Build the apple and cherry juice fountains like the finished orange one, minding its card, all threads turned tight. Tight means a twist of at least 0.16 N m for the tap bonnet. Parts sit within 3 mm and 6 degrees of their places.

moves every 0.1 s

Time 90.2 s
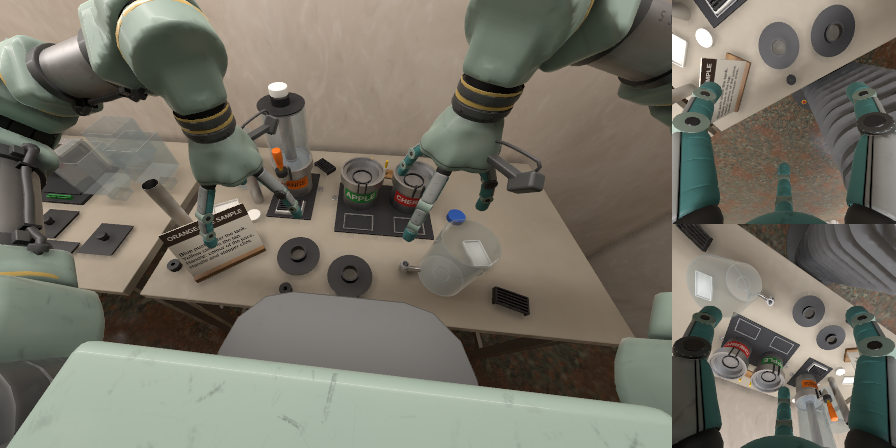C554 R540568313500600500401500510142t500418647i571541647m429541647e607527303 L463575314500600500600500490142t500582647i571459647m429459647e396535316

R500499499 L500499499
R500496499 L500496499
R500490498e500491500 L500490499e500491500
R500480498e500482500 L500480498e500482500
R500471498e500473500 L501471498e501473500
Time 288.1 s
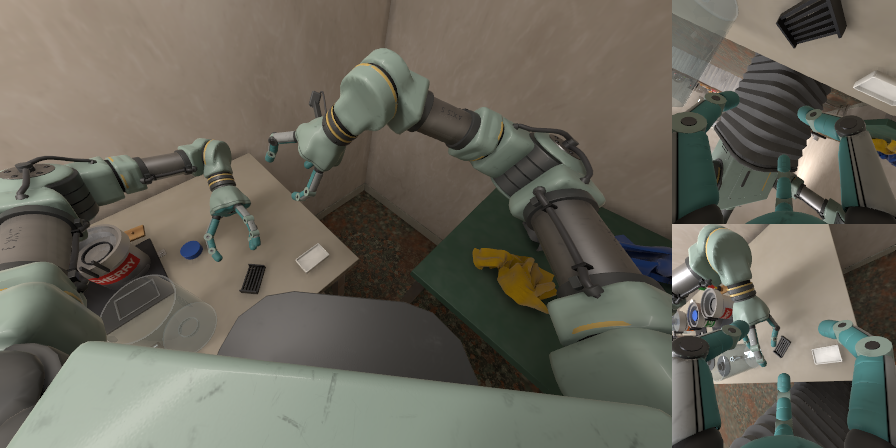C554 R478577344437575521575566492087t500448646i545526646m455526646e579557319 L445618320533555423527573564086t500526647i555468647m445468646e388563309

R492462500511492509500 L497510491515518501500
R495475499507494506500 L497509492515519501500
R498485499 L497509492515519500500
L497509493515519499500
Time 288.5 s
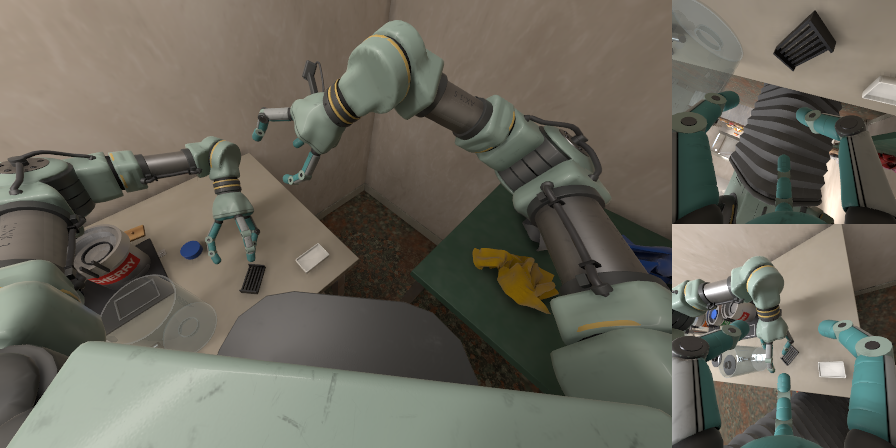C554 R475567344430567523570572504087t500448646i545526646m455526646e580555319 L443622318516568429541561568085t500525647i555468647m445468646e388561310

L497509493514519499500
L498508494514519498500
L499508495514519498500
L499508495514519497500
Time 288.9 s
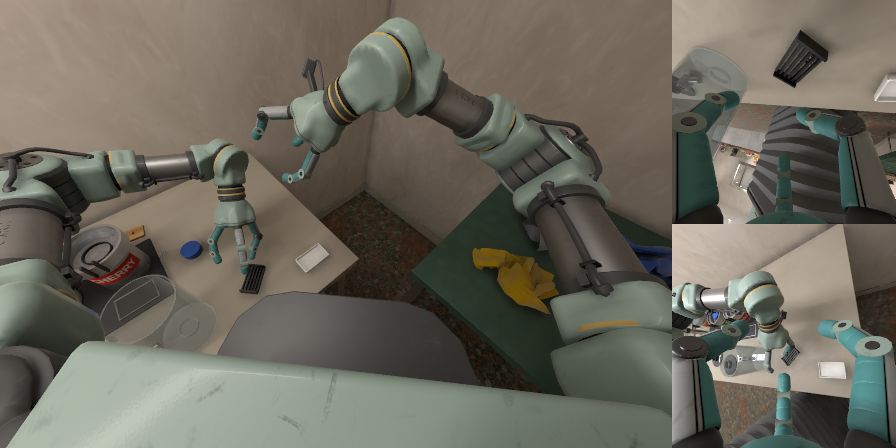C554 R475567344429567523570572505087t500448646i545526646m455526646e580555319 L442626316504578437555550567085t500525647i555468647m445468646e388559309

L499509496514519497500
L500508496513520497500
L501508496513520496500
L502507496512520496500
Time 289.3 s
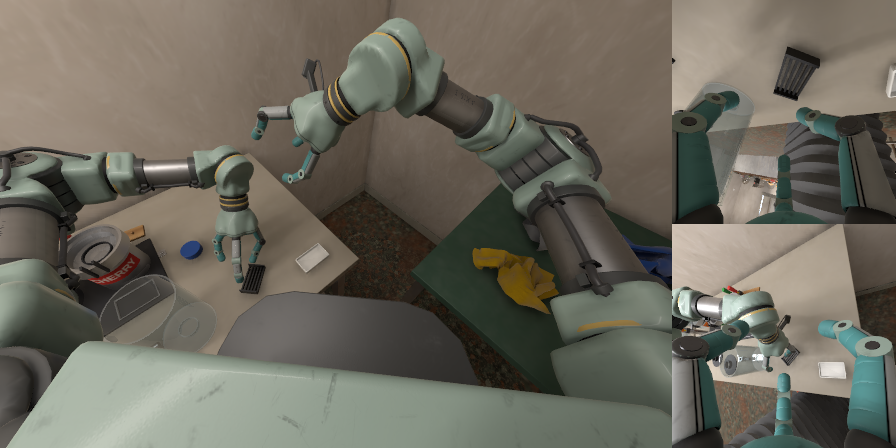C554 R475567344429567523570572505087t500448646i545526646m455526646e580555319 L441630316493588453573536557085t500525647i555468647m445468646e387558309

L502507496512520495500
L502507496512520495500
L503507496512520494500
L504507496511520494500
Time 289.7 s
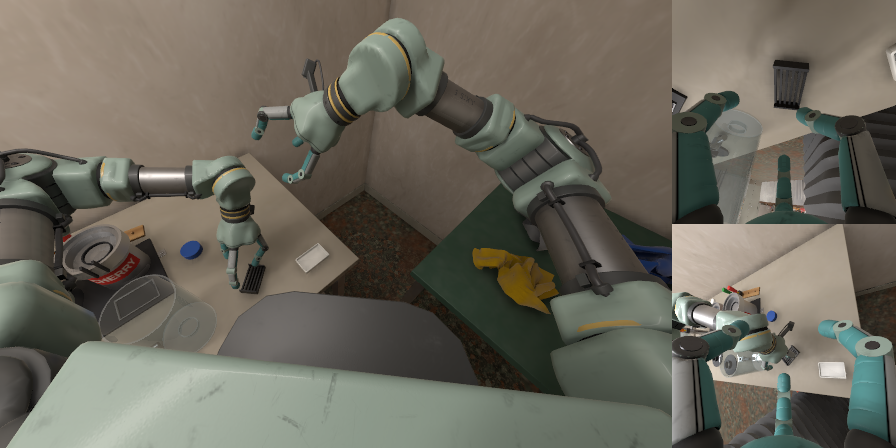C554 R475567344429567523570572505087t500448646i545526646m455526646e579555319 L441633315489594468587524542085t500525647i555468647m445468646e385558308

L505507495511520494500
L505507495511520494500
L506506495511520493500
L507506495510520493500
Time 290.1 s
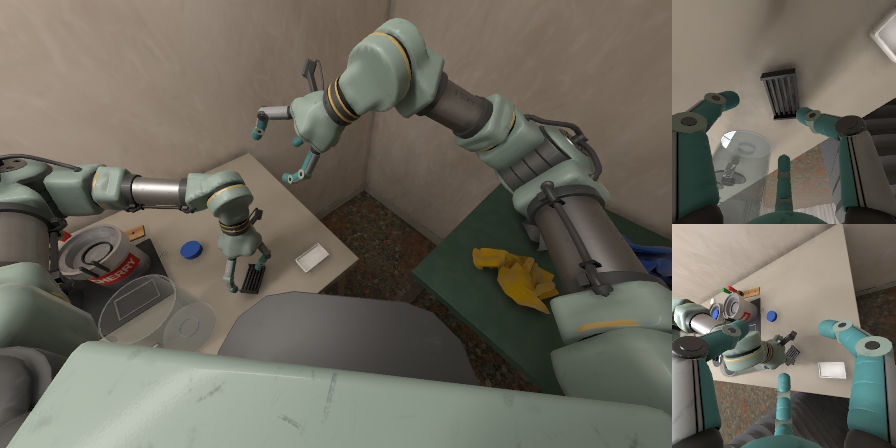C554 R475567344429567523570572505087t500448646i545526646m455526646e579555319 L443636314491598483597513523085t500525647i555468647m445468646e384559306

L507505494510520493500
L507505494510520493500
L508505493510520492500
L507503494507516494500
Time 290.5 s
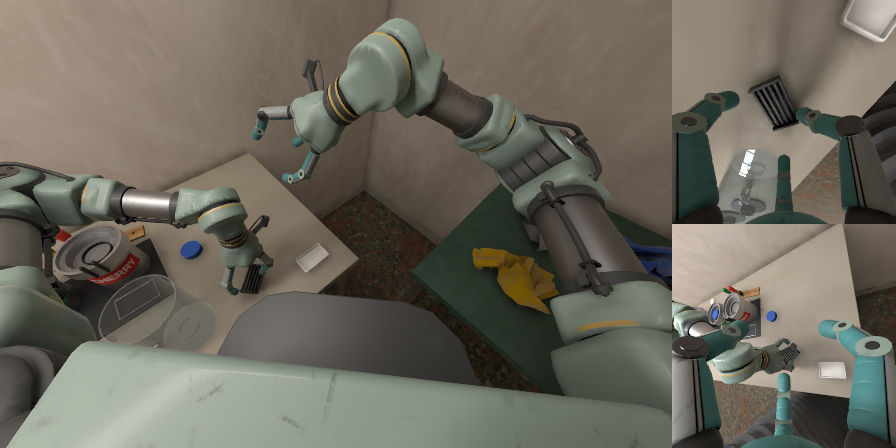C554 R475567344429567523570572505087t500448646i545526646m455526646e579555319 L445638313497600496600503500085t500525647i555468647m445468646e381560303

L504501496504509496500
hold
L501499499
hold
hold
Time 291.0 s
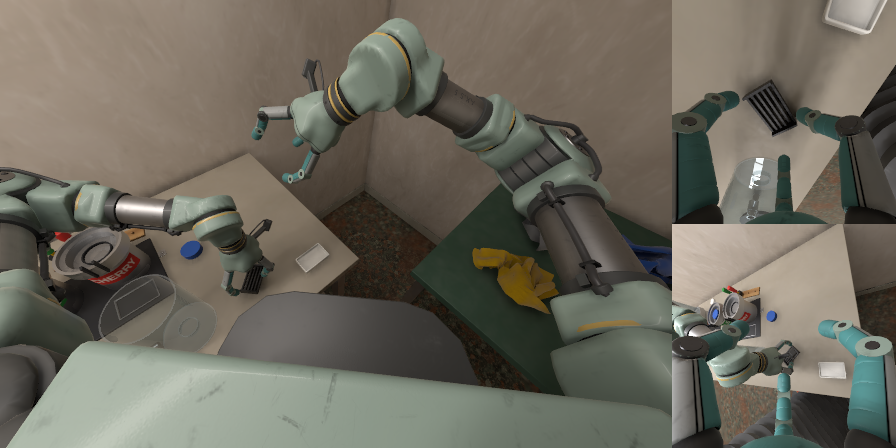C554 R475567344429567523570572505087t500448646i545526646m455526646e580555319 L446639313500600500600500492085t500525647i555468647m445468646e380560302

hold
L502513500
L503526501
L503533500500501501500
L501530500
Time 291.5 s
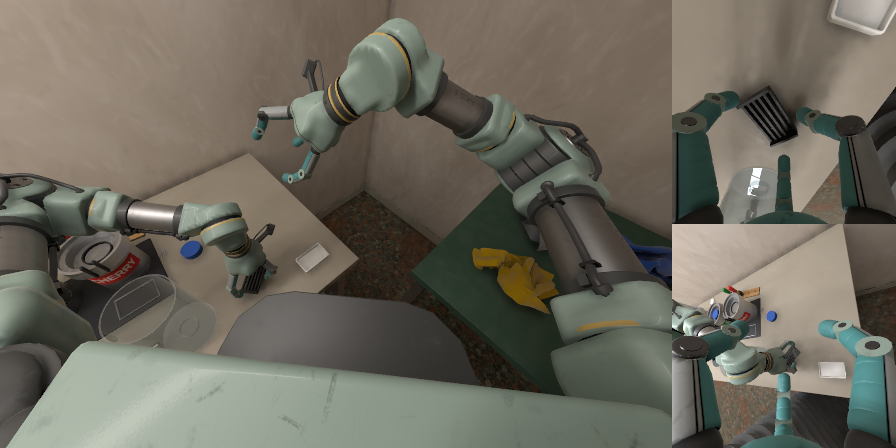C554 R475567344429567523570572505087t500448646i545526646m455526646e580555319 L447646313500600500600500492085t500525647i555468647m445468646e382564303

L501519499
hold
hold
hold
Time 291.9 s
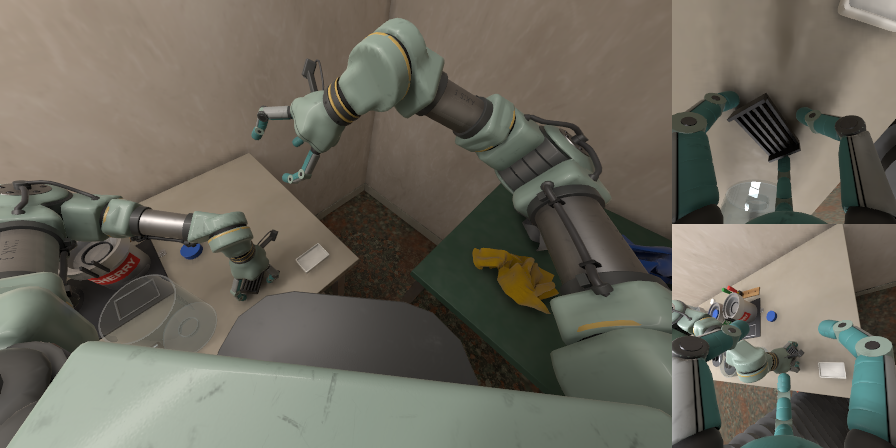C554 R475567344429567523570572505087t500448646i545526646m455526646e579555319 L447651313499600500600501491085t500525647i555468647m445468646e383567303

L500499499
hold
hold
L501499499
hold
hold
L501499500
hold
Lt500500501
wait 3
L500500499t500501500i490506501m510506501
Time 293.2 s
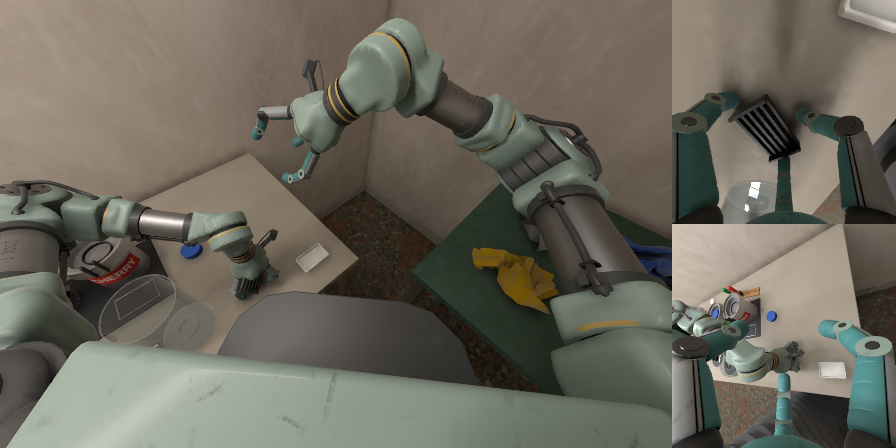C554 R475567344429567523570572505087t500448646i545526646m455526646e579555319 L447651314500600500600500491084t500524647i554469647m445469647e383567303

Lt500502500
Lt500502499i490506500m510506500
Lt500502499i490506500m510505500
Li490505500m510505500
Lt500499501i489504500m511504500
hold
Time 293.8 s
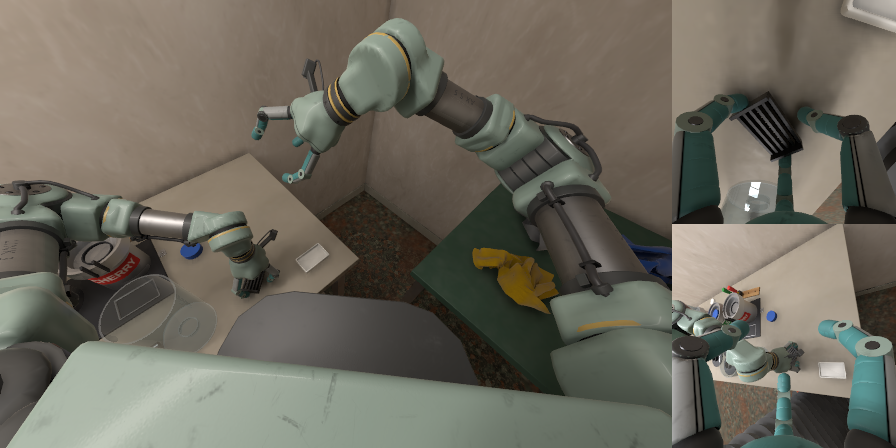C554 R475567344429567523570572505087t500448646i545526646m455526646e579555319 L447651314499600500600501491073t500526646i547474647m453475647e383567303

Lm510502499
Lt500499500
Lt500499499
hold
hold
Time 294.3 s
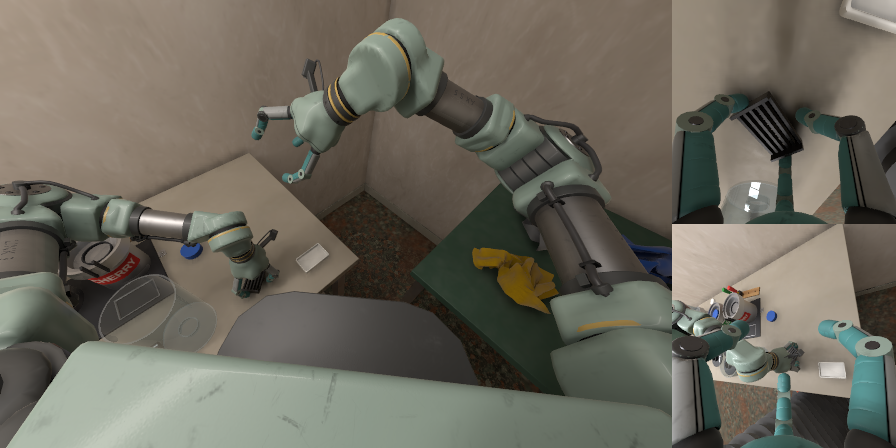C554 R475567344429567523570572505087t500448646i545526646m455526646e579555319 L447651314499600500600501491071t500524646i547475647m453475647e382567303

Lt500495501i492502500
hold
Lt500495501
Lt500495501
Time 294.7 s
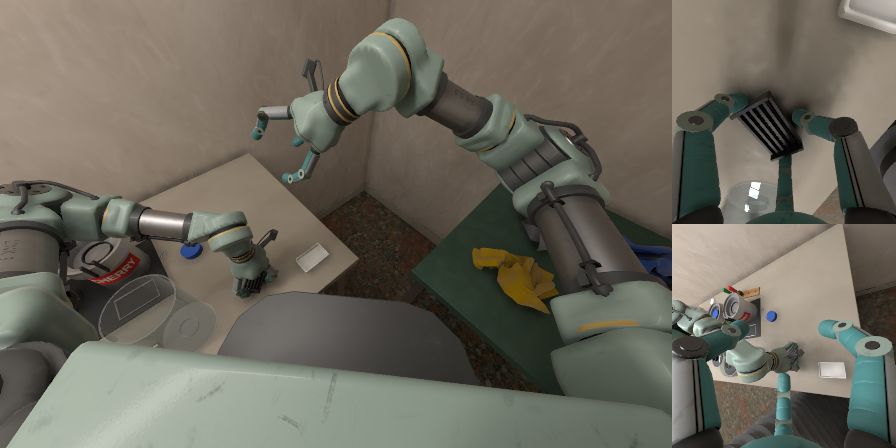C554 R475567344429567523570572505087t500448646i545526646m455526646e579555319 L447651314500600500600500491068t500519647i548475647m454475647e382567303

Lt500494501i491501500
Lt500494501
hold
hold
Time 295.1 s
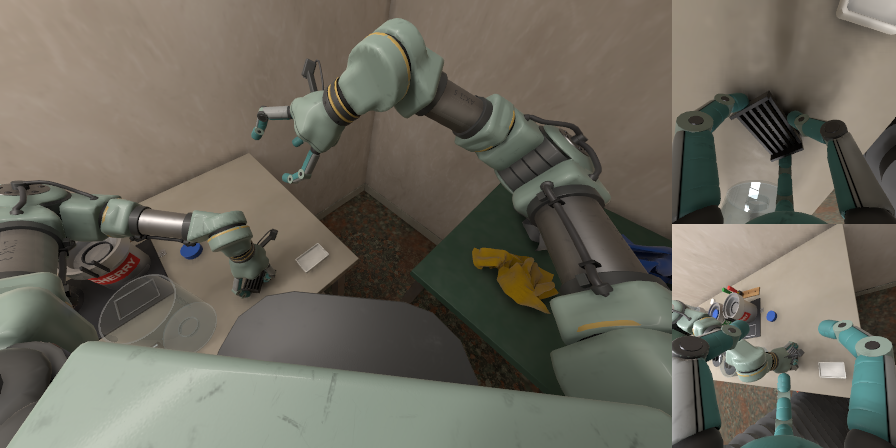C554 R475567344429567523570572505087t500448646i545526646m455526646e579555319 L447651314500600500600500491064t500513648i548475647m454475647e382567303

hold
L499492498499498501500
L499483497497496502500
L499474497493492503500t500498497
